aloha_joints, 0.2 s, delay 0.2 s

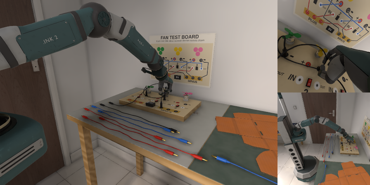R joints 22 63 60 18 13, 770 -268 52, 9 11 -99, 84 -54 1, 0, tips 18 36 106, 20 58 107, 7 43 69. Torso joints 596. Base. Camera -124 -415 364, 90 30 -31, 31 -95 -3
[0.390, 1.105, 1.049, 0.318, 0.234, 0.00, 0.018, 0.036, 0.106, 0.020, 0.058, 0.107, 0.007, 0.043, 0.069, 0.596, 0.000, 0.000, 0.000]

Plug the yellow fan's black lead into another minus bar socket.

[0.406, 1.053, 1.079, 0.339, 0.235, 0.12, 0.018, 0.028, 0.106, 0.018, 0.065, 0.107, 0.007, 0.044, 0.074, 0.597, 0.000, 0.000, 0.000]
